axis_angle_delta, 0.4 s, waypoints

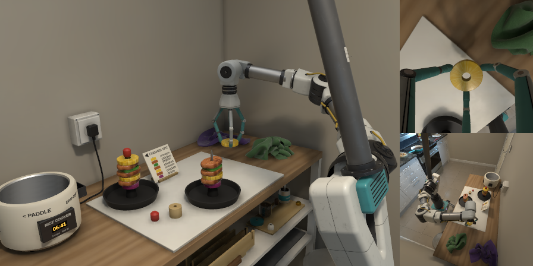R 688 -363 922, 1 0 -100, -99 -17 0, 65, tips 0 -39 199, 34 20 199, -33 19 199. Base. Camera -104 776 1411, 61 -73 -31, -77 -63 -4

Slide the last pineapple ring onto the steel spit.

position: -6.1 14.0 6.5; rotation: 0.62 0.79 0.02 0.5; gripper: 5.0; thumb: 0.0 0.7 -0.1; index: -1.0 -0.6 -0.2; middle: 1.0 -0.6 -0.2
base: 0.0 0.0 0.0
